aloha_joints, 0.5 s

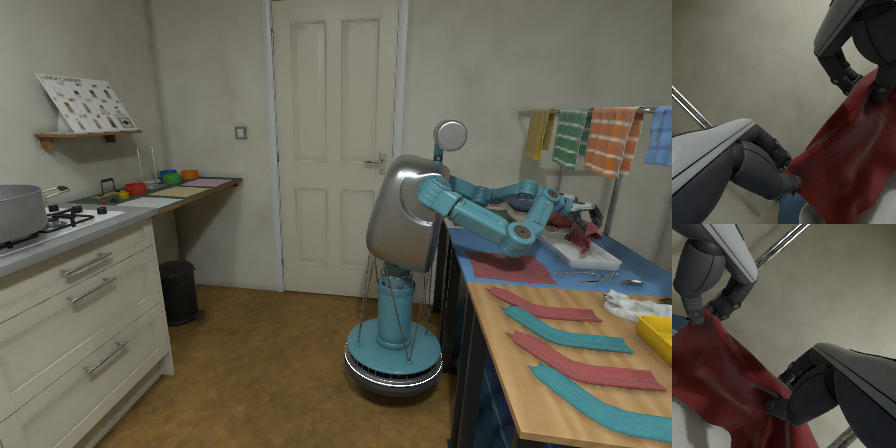R joints 78 20 -56 94 8 -68 49, 727 -72 908, 54 2 -84, 83 16 54, 6, tips 17 32 125, 22 55 126, 3 51 125. L joints 79 21 -59 95 5 -72 57, 726 82 906, 55 0 -84, -83 6 -55, 4, tips 16 -32 125, 21 -54 126, 4 -48 126. Torso joints 149. Base. Camera 11 -1562 1322, -18 94 -29, 98 19 0
[1.382, 0.365, -1.024, 1.660, 0.092, -1.249, 0.987, 0.04, 0.016, -0.032, 0.125, 0.021, -0.054, 0.126, 0.004, -0.048, 0.126, 1.366, 0.351, -0.979, 1.646, 0.140, -1.188, 0.857, 0.07, 0.017, 0.032, 0.125, 0.022, 0.055, 0.126, 0.003, 0.051, 0.125, 0.149, 0.000, 0.000, 0.000]

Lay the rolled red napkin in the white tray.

[1.403, 0.270, -1.034, 1.339, 0.015, -0.997, 0.997, 0.00, 0.017, -0.051, 0.119, 0.020, -0.044, 0.122, 0.004, -0.042, 0.123, 1.395, 0.260, -0.992, 1.325, 0.078, -0.928, 0.850, 0.00, 0.016, 0.047, 0.120, 0.021, 0.043, 0.121, 0.004, 0.047, 0.123, 0.149, 0.000, 0.000, 0.000]
